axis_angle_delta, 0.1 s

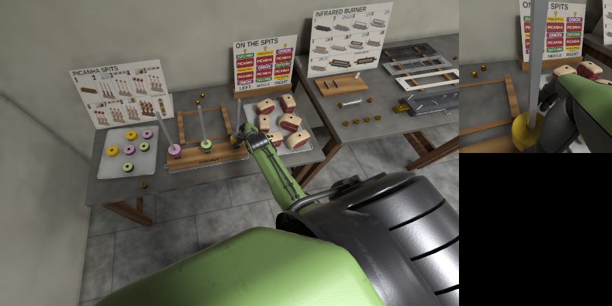R 559 -262 151, 35 33 -87, 69 -72 0, 75, tips 15 2 125, 24 92 126, 6 91 125, -10 40 66. Base. Camera 112 -26 893, 46 -20 -87, -40 -92 0

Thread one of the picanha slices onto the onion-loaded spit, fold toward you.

position: -1.9 -1.8 1.6; rotation: -0.35 0.42 -0.84 2.1; gripper: 7.4; thumb: 0.0 0.0 0.0; index: 0.0 0.0 0.0; middle: 0.0 0.0 0.0; ring: 0.0 0.1 -0.1
base: 0.0 0.0 0.0
